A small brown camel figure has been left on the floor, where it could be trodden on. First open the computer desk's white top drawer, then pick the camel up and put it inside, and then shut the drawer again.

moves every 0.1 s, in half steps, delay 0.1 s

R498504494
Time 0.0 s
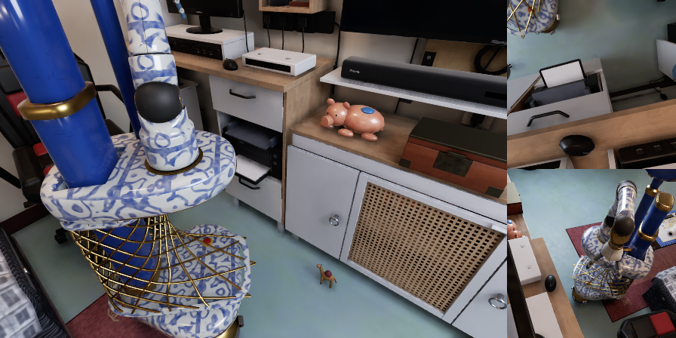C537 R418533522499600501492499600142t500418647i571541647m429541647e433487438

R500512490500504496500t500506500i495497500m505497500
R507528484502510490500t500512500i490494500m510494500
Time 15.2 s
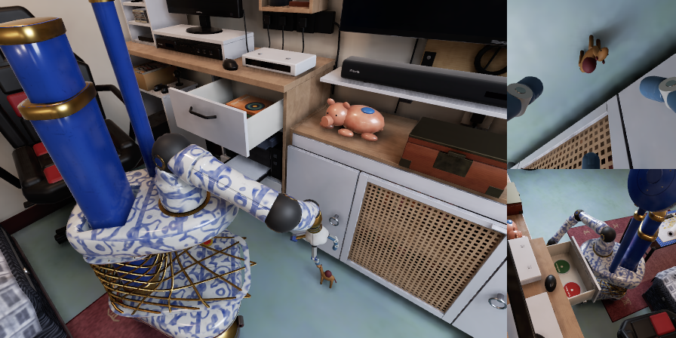C537 R559737424526597501544487589092t500446647i547527646m453527646e511624366

R498536498e507540516
R500536498e509538516
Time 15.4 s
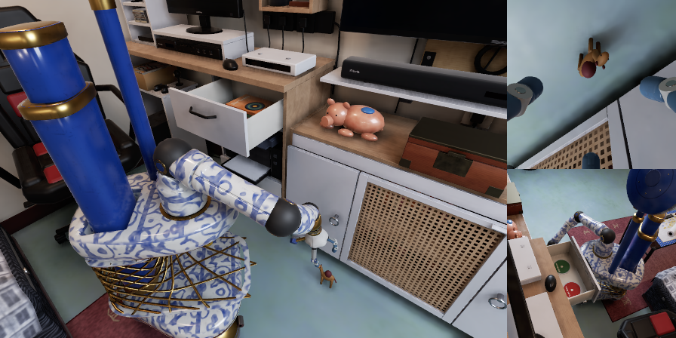C537 R559741424526597501544487589092t500446647i547527646m453527646e511628366

R500540500e509542516
R498544500e507548516
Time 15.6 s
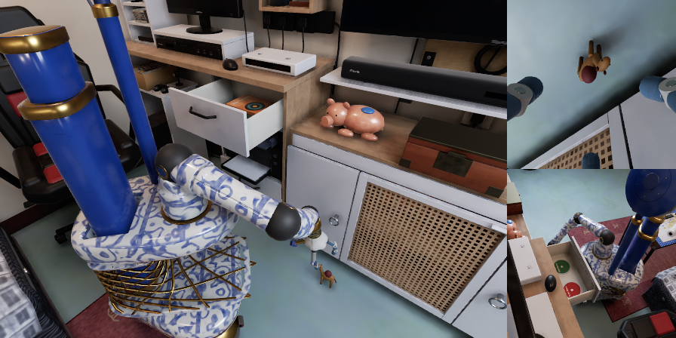C537 R559746424526597501544487589092t500446647i547527646m453527646e511632366

R498540498e506544514
R500536498e506542512
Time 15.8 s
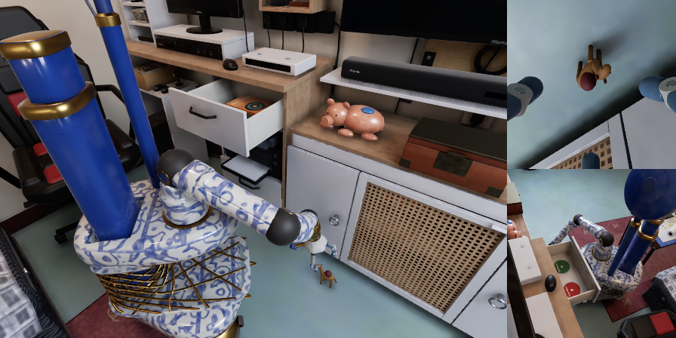C537 R559751424526597501544487589092t500446647i547527646m453527646e511637366

R500530500e506538510
R500520500e506526512
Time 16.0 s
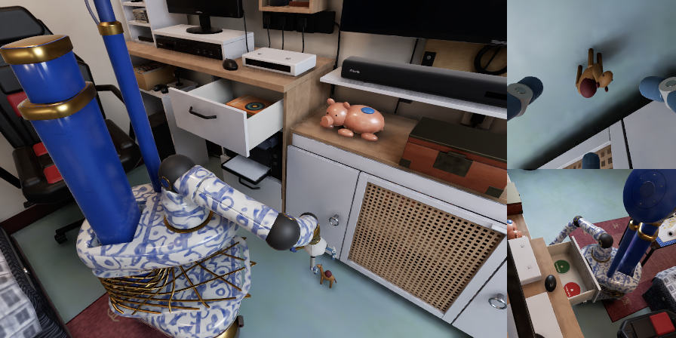C537 R559755424526597501544487589092t500446647i547527646m453527646e511641366

R500510498e506514514
hold
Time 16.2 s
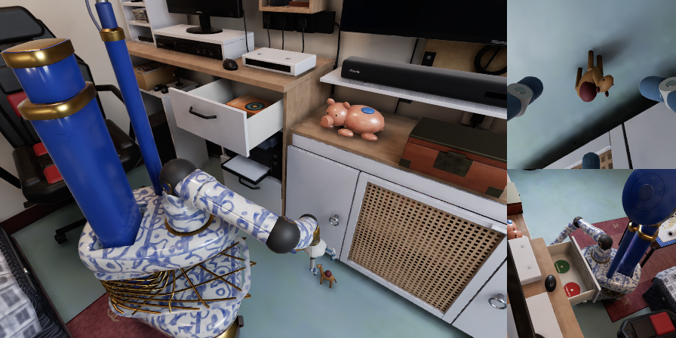C537 R559756424526597501544487589092t500446647i547527646m453527646e511644366

hold
R500504500t500501500i499500500m501500500
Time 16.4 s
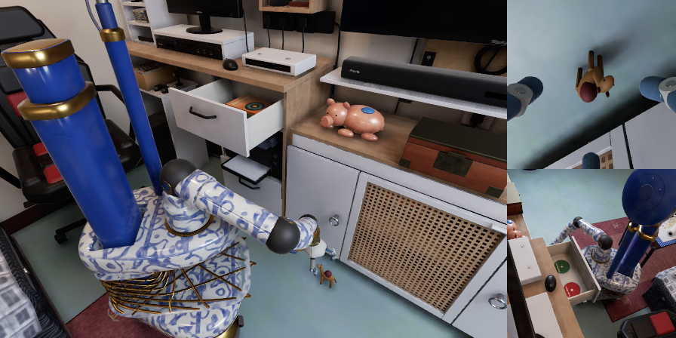C537 R559756424526597501544487589092t500446647i547527646m453527646e511644366

R510514502t500505500i495498500m505498500
R522524501
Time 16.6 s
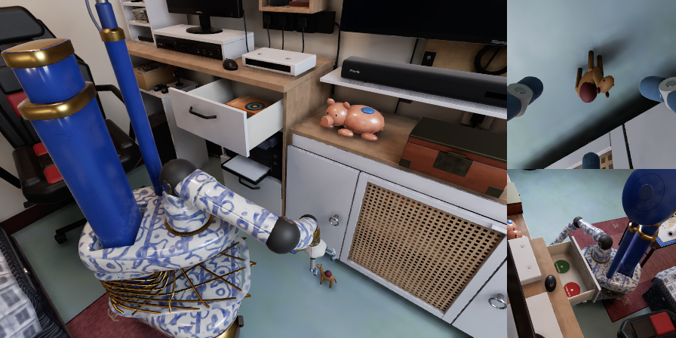C537 R559757424526597501544487589092t500446647i547527646m453527646e511644366

R534538501500502500500t500505500i495498500m505498500
R542552503502504500500t500505500i496497500m504497500e516534561
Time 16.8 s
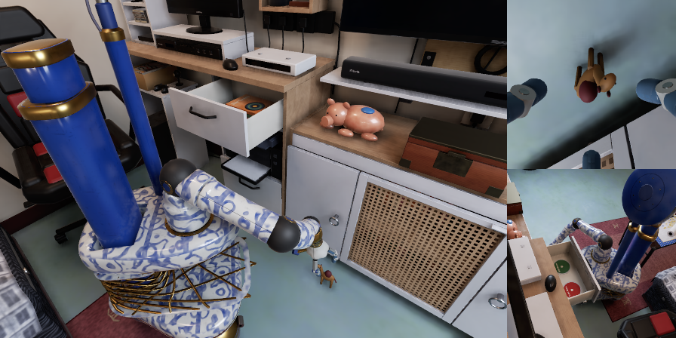C537 R563760424526597501544487589084t500450647i543525646m457525646e512646368

R538566503t500505500i496497500m504497500e521530579
R528574501t500505500i496497500m504497500e515536584
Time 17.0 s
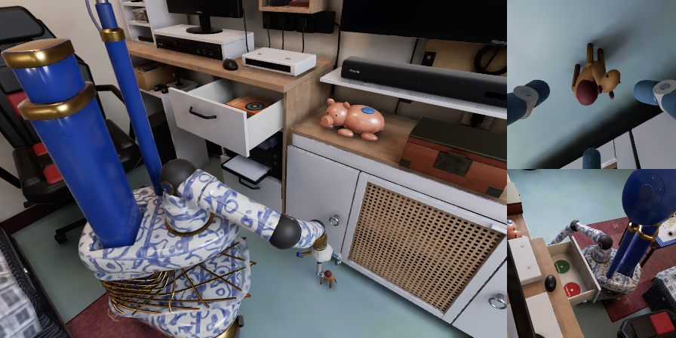C537 R568767424525597501546487588079t500453647i541524646m459524646e513649373

R518570499t500505500i496498500m504498500e505542574
R510558502t500505500i496498500m504498500e498542564
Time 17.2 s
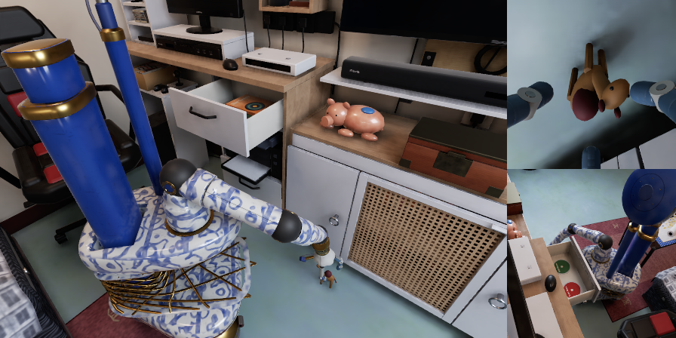C537 R570775425525597502546487588074t500456647i539522646m461522646e515653381

R504544502t500505500i496498500m504498500e496534552
R502530500t500505500i496498500m504498500e495526540
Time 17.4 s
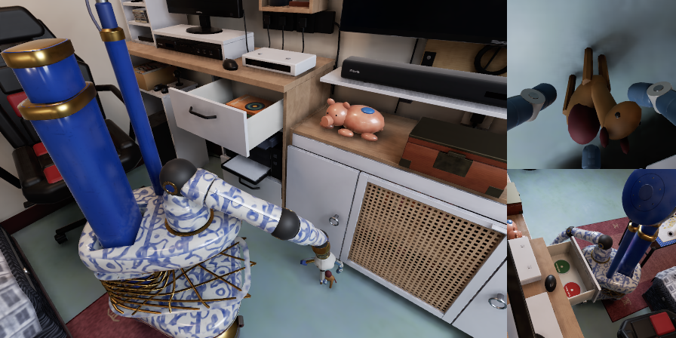C537 R572781425526597502546486588068t500459647i537521647m463521646e515657387

R502514500t500505500i496498500m504498500e497516526
Rt500505500i496498500m504498500
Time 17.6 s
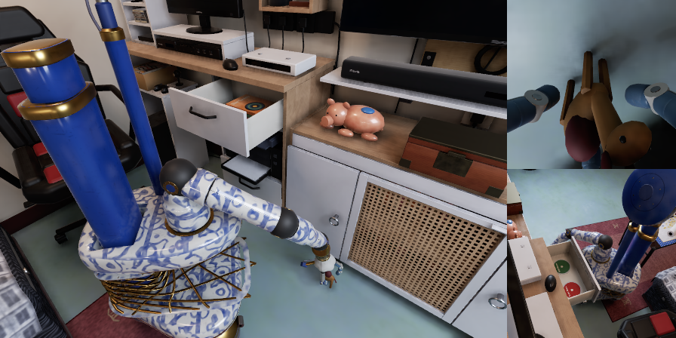C537 R572783425526597502546486588063t500462647i535520647m465520646e514659390

Rt500506500i496497500m504498500
R498500498t500506500i496497500m504498500
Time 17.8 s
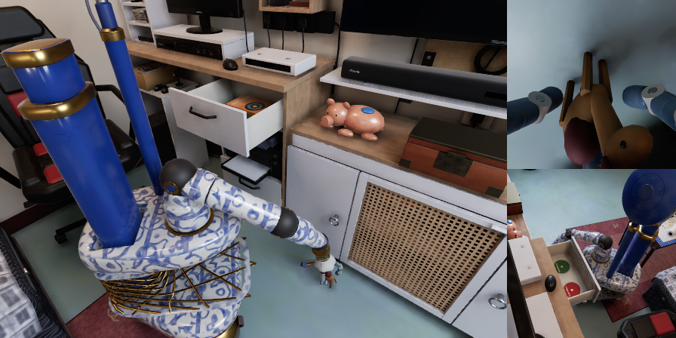C537 R572784425526597502546486588059t500464647i533519647m467519647e514659391

Rt500506500i496497500m504498500
Rt500506500i496498500m504497500
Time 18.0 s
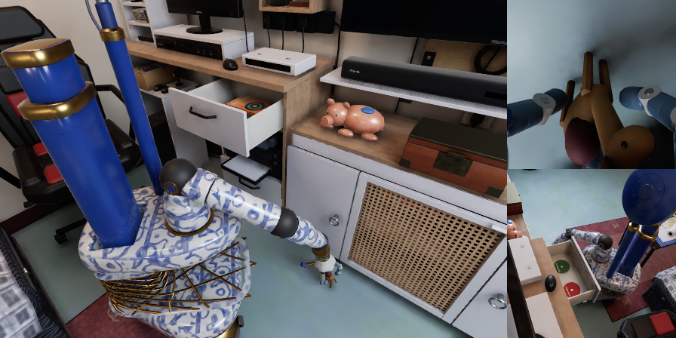C537 R572784425526597502546486588053t500468647i531518647m469518646e514659391

Rt500506500i496498500m504497500
Rt500506500i496498500m504497500
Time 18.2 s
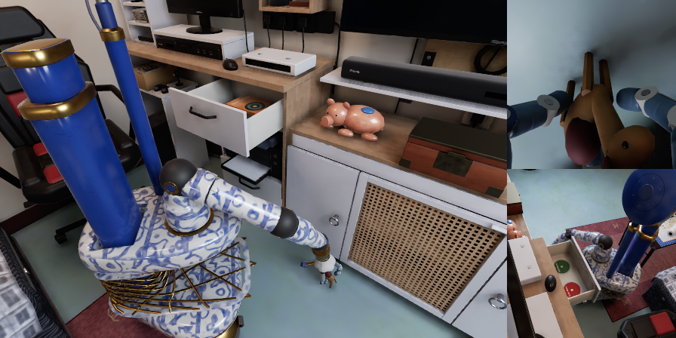C537 R572784425526597502546486588046t500472647i528516647m472516646e514659391

Rt500506500i496498500m504498500
Rt500506500i496498500m504498500
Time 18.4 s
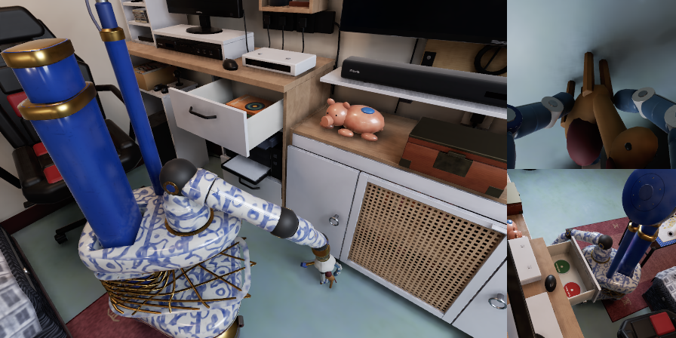C537 R572784425526597502546486588042t500475647i527515647m473515646e514659391

Rt500501500i499500500m504498500
Rm504498500
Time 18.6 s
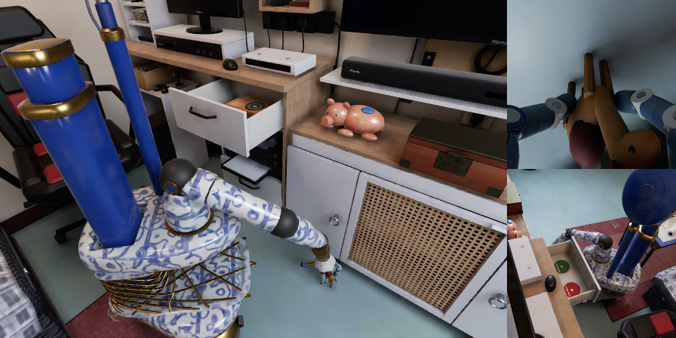C537 R572784425526597502546486588037t500478647i525515647m476514647e514659391

Rt500505498i495496498m504498498
Rt500513495i487492495m511494495
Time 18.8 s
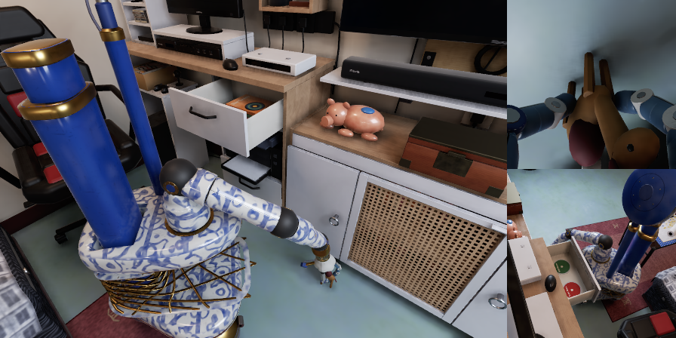C537 R572783425526597502546486588037t500477647i525515647m477513647e514659391

Rt500518493i482489492m516490492
Rt500515493
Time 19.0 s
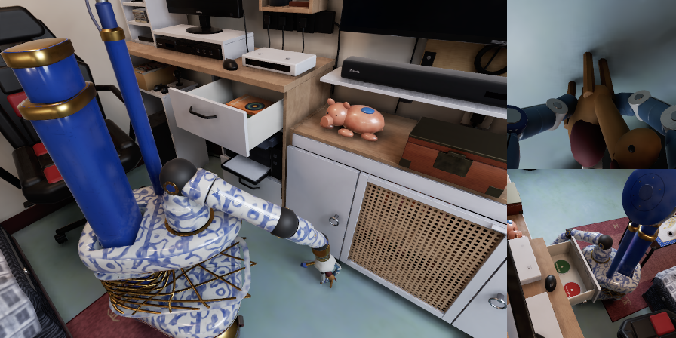C537 R572784425526596502546486588030t500479647i520513645m480514645e514659391

Rt500512495i494493497m511489494
R498500502m511488494
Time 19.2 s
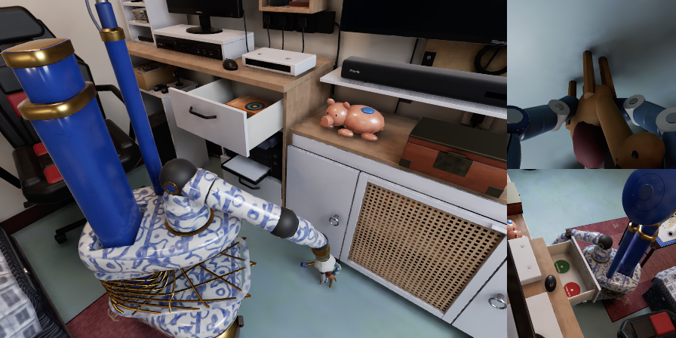C537 R572784425526596502546486588027t500481646i516512644m481515645e514659391

hold
Rm510487494
